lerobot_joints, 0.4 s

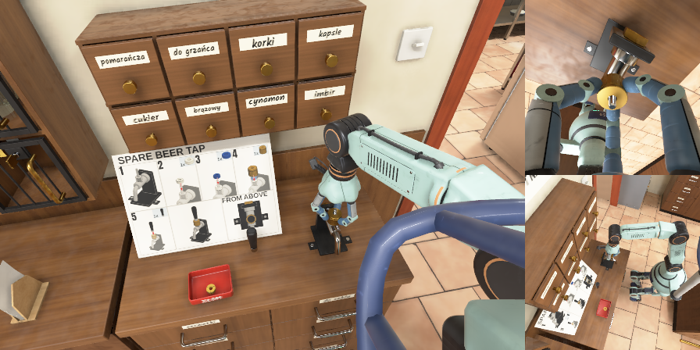R joints -6 6 83 -1 78 111, 467 48 131, 0 0 -100, -25 -97 0, 28, tips 0 -22 146, 19 11 146, -19 12 146. Torso joints 109. Base. Camera 66 345 746, 69 -20 -69, -33 -94 -6
{"j1.pos": -6.4, "j2.pos": 6.4, "j3.pos": 83.1, "j4.pos": -1.1, "j5.pos": 78.3, "j6.pos": 110.6, "grip.pos": 20, "thumb_x.pos": 0.0, "thumb_y.pos": -22.3, "thumb_z.pos": 145.7, "index_x.pos": 19.4, "index_y.pos": 10.6, "index_z.pos": 145.8, "middle_x.pos": -18.5, "middle_y.pos": 11.8, "middle_z.pos": 145.6, "t1.pos": 108.9, "forward.pos": 0.0, "left.pos": 0.0, "turn_left.pos": 0.0}

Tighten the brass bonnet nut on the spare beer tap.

{"j1.pos": -6.3, "j2.pos": 6.3, "j3.pos": 83.2, "j4.pos": -1.1, "j5.pos": 78.1, "j6.pos": 144.8, "grip.pos": 9, "thumb_x.pos": 0.0, "thumb_y.pos": -9.1, "thumb_z.pos": 140.2, "index_x.pos": 0.4, "index_y.pos": 2.5, "index_z.pos": 136.8, "middle_x.pos": -2.3, "middle_y.pos": 1.3, "middle_z.pos": 137.2, "t1.pos": 108.9, "forward.pos": 0.0, "left.pos": 0.0, "turn_left.pos": 0.0}
